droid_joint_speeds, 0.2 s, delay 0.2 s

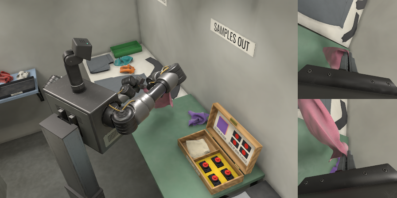R joints 98 6 -125 92 -41 -44 83, 682 -45 275, 78 12 -61, 63 -11 77, 3. L joints 25 -10 -20 96 52 -67 45, 671 143 243, 77 1 -64, 63 -18 76, 2. Torso joints 925. Base. Camera -523 -954 1376, 59 53 -61, 61 -79 -9

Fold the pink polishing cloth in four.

[-0.29, 0.01, 0.15, -0.45, 0.19, 0.19, -0.46, 1.00, 0.08, 0.10, 0.05, -0.25, -0.43, 0.00, 0.47, 1.00, -0.011, 0.000, 0.000, 0.00]
